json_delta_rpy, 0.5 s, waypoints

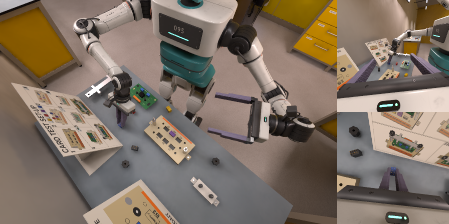R 533 -93 30, 36 -4 -93, -10 -100 0, 17. L 374 288 282, 26 -96 -11, -96 -27 10, 128. Base. Camera 679 283 754, -40 -25 -88, -54 84 1

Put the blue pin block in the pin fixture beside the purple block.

{"right": {"position": {"x": -6.1, "y": 27.3, "z": 31.6}, "rotation": {"roll": 0.0, "pitch": -0.1, "yaw": 11.6}, "grip": 0.09}, "base": {"forward": -0.1, "left": 0.0, "turn_left": 0.0}}
